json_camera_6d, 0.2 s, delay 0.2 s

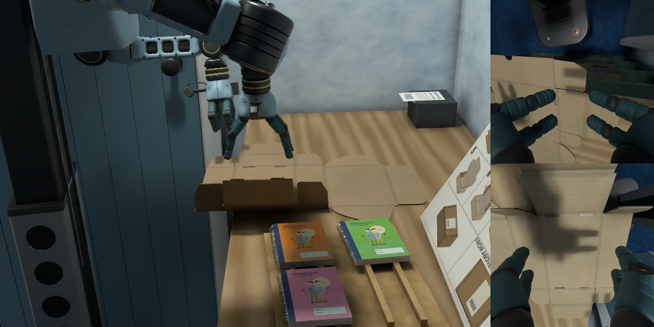R 30 -29 1290, 5 91 40, -100 1 8, 112, tips 19 -66 131, 19 66 131, -19 66 131, -19 -66 131. L -52 -79 1515, 12 98 14, 8 -15 98, 37, tips 19 26 111, 19 -26 111, -19 -26 111, -19 26 111. Base. Camera 610, -5 -91 -40
{"right": {"position": [0.030, -0.029, 1.290], "rotation": [-0.072, 0.406, -0.911, -0.996, 0.014, 0.085], "gripper": 0.112, "thumb": [0.019, -0.066, 0.131], "index": [0.019, 0.066, 0.131], "middle": [-0.019, 0.066, 0.131], "ring": [-0.019, -0.066, 0.131]}, "left": {"position": [-0.052, -0.079, 1.515], "rotation": [-0.990, 0.104, 0.095, 0.078, -0.154, 0.985], "gripper": 0.037, "thumb": [0.019, 0.026, 0.111], "index": [0.019, -0.026, 0.111], "middle": [-0.019, -0.026, 0.111], "ring": [-0.019, 0.026, 0.111]}, "base": [0.000, 0.000, 0.000]}

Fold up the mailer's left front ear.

{"right": {"position": [0.030, -0.012, 1.296], "rotation": [-0.072, 0.406, -0.911, -0.996, 0.014, 0.085], "gripper": 0.112, "thumb": [0.019, -0.066, 0.131], "index": [0.019, 0.066, 0.131], "middle": [-0.019, 0.066, 0.131], "ring": [-0.019, -0.066, 0.131]}, "left": {"position": [-0.052, -0.079, 1.515], "rotation": [-0.990, 0.105, 0.095, 0.078, -0.154, 0.985], "gripper": 0.036, "thumb": [0.019, 0.026, 0.111], "index": [0.019, -0.027, 0.111], "middle": [-0.019, -0.027, 0.111], "ring": [-0.019, 0.027, 0.111]}, "base": [0.000, 0.000, 0.000]}
